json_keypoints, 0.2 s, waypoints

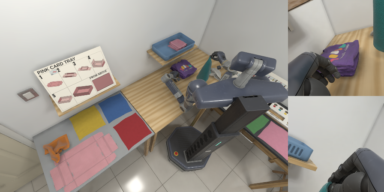R 519 -104 381, 74 25 -63, 64 1 76, 0, tips 14 38 126, 21 50 126, 4 50 126, -13 47 122, -28 49 109. L 490 171 142, 11 -46 -88, -82 46 -34, 36, tips 15 -21 124, 21 -73 125, 4 -72 125, -13 -73 122, -28 -75 109. Base. Camera -459 632 1225, 58 -8 -81, -11 -99 2
{"right": {"points": [430.4, -133.9, 456.4, 512.5, -103.6, 373.6, 525.4, -103.4, 388.9], "thumb": [13.8, 38.5, 125.7], "index": [20.8, 50.2, 125.6], "middle": [4.0, 49.9, 126.0], "ring": [-12.6, 47.1, 121.8], "little": [-27.9, 48.6, 109.2]}, "left": {"points": [476.8, 225.4, 247.8, 467.1, 183.6, 132.3, 513.5, 157.7, 151.5], "thumb": [14.6, -21.2, 124.1], "index": [21.1, -72.9, 125.2], "middle": [4.3, -72.3, 124.9], "ring": [-12.6, -72.9, 121.9], "little": [-27.5, -74.9, 109.2]}, "base": [0.0, 0.0, 0.000]}

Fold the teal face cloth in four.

{"right": {"points": [430.4, -134.2, 456.9, 512.2, -103.9, 373.8, 525.2, -103.8, 389.1], "thumb": [17.0, 61.9, 117.3], "index": [19.6, 37.6, 120.6], "middle": [4.8, 44.1, 123.3], "ring": [-12.6, 47.0, 121.8], "little": [-27.8, 48.5, 109.2]}, "left": {"points": [476.4, 225.9, 247.8, 467.0, 183.8, 132.4, 513.0, 158.2, 151.6], "thumb": [14.7, -20.9, 124.1], "index": [21.1, -71.2, 125.1], "middle": [4.4, -70.6, 124.8], "ring": [-12.5, -71.2, 121.8], "little": [-27.5, -75.0, 109.2]}, "base": [-10.2, 2.0, 0.101]}
